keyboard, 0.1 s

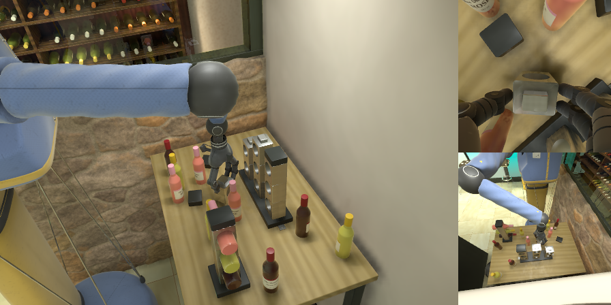R -95 925 1011, 0 100 0, 54 1 84, 70, tips 0 -46 176, 15 46 178, -15 46 178. Base. Camera 1010, -5 61 79, 100 8 0

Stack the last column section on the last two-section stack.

> f1 x8 thumb 0 1 0 index 0 -1 0 middle 0 -1 0
